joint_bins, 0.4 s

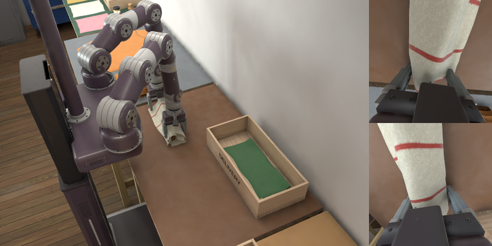R joints -44 64 10 99 15 9 -57, 320 73 826, -5 1 -100, 100 -7 -5, 79. L joints 24 60 17 113 0 -9 -118, 327 308 816, 0 0 -100, -100 7 0, 86. Torso joints 807. Base. Camera -11 -1060 1923, 24 71 -66, 93 -37 -6

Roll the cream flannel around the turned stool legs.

128 130 128 126 128 128 128 206 128 128 128 128 128 128 128 234 128 128 128 128
